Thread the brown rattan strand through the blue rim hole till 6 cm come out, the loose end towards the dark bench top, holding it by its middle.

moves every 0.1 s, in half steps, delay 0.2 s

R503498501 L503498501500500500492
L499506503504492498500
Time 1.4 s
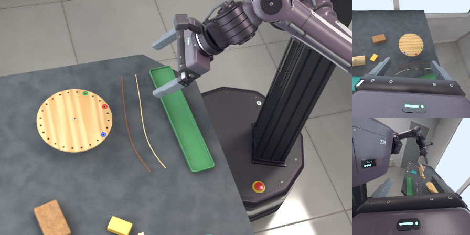C556 R524735563527507404412462472110e578747665 L513744441436577503496493600110e625714420

L495518507506482495484
L494526510509474491500
L492530511511468490486e461464488
L492530511511466490500e457458490
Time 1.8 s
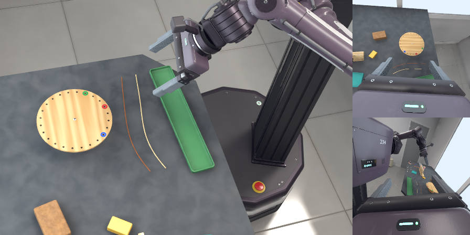C556 R524735563527507404412462472110e578747665 L512747442439579500486490599094e623713418

L494530510512466487492e453452492
L496530509512466489500e451456496
L496532509512466489492e451456500
L496532509512466489500e452448506
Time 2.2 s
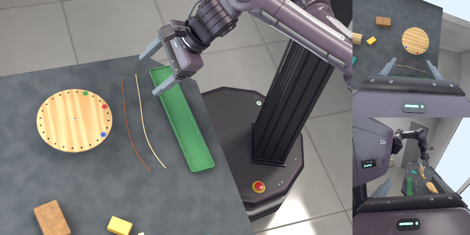C556 R524735563527507404412462472110e578747665 L510754444447585492461484590078e614704416

L496532509511466490492e448450508
R503500501 L496532509511466490500e442468500
L496534511512466489492e439480499
L496534511512468489500e443480502
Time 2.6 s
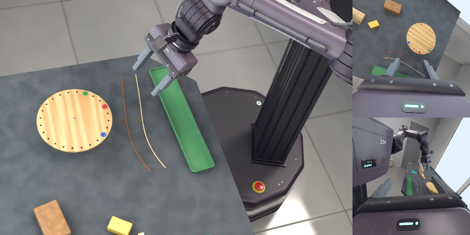C556 R524735563527507404412462472110e578747665 L509761446457589487437481575062e603694417

L497534508512468489492e443486502
L499534507512466489500
L500536509512466489492
L498536510511466490500
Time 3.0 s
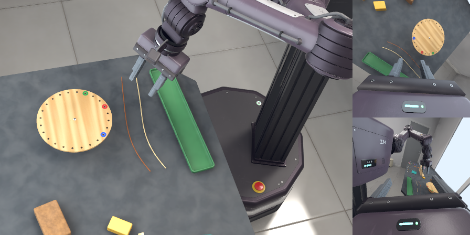C556 R524735563527507404412462472110e578747665 L507769448469594486419481555046e591690418

L497536508511466490492
L499536507512468489500
L500536509512468489500
L500538509512466489500
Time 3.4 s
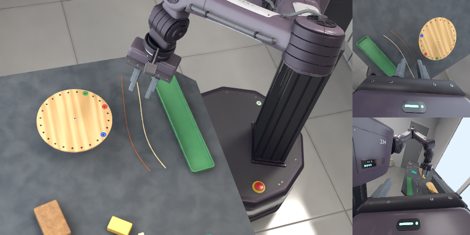C556 R524735563527507404412462472110e578747665 L506777450481597488406485530030e580689418

L500538509512466489500
L499538507511466490500
L501536506511468490500
L502536508511472490500
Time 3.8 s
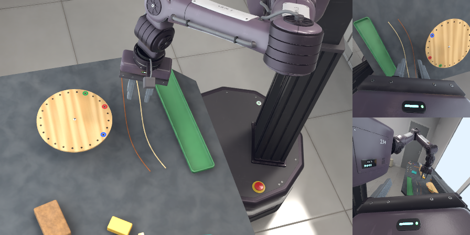C556 R524735563527507404412462472110e578747665 L506786452492599493400492504030e571691419

L501532506510476493500
L502522504506482495500
hold
hold
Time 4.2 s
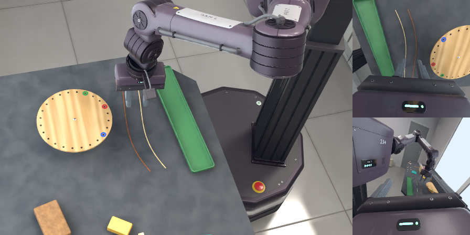C556 R524735563527507404412462472110e578747665 L506794453500600499401500483030e565694419

L503498501
hold
L500506500
L487528497
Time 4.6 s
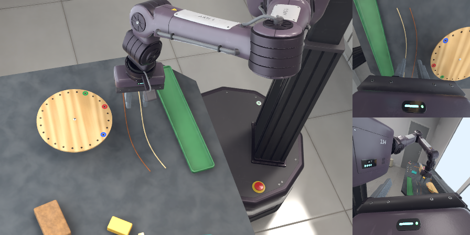C556 R524735563527507404412462472110e578747665 L506794453500600500402500481030e564694419

L478554496
L480570496
L487570497
L495556498501498502500
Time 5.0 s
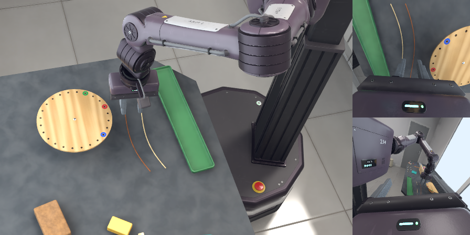C556 R524735563527507404412462472110e578747665 L502803453500600500402500481030e559695420

L500540500501498502470
L502526499
L503516501
hold
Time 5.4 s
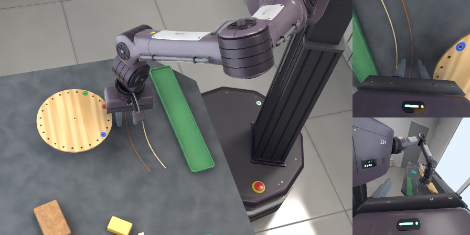C556 R524735563527507404412462472110e578747665 L501815453500600500402500480030e552699422

L503502501
hold
hold
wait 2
L499482498494508505500
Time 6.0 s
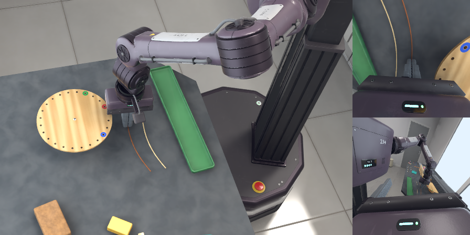C556 R524735563527507404412462472110e578747665 L501816453500600500402500480001e551700422

L499462498488516511500
L499450498485520514500
L498446496482522518500
L496446493482524518500
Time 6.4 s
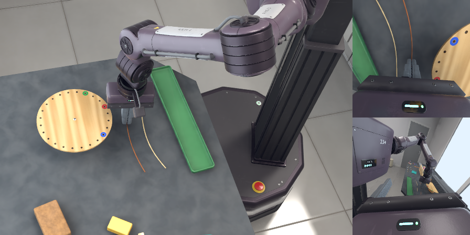C556 R523735563527507404412462472110e578747665 L500811452495600494401494488001e553698422

L491448491479526517500
L489450488479524517500
L487450488480524519500
L487448487480526519500
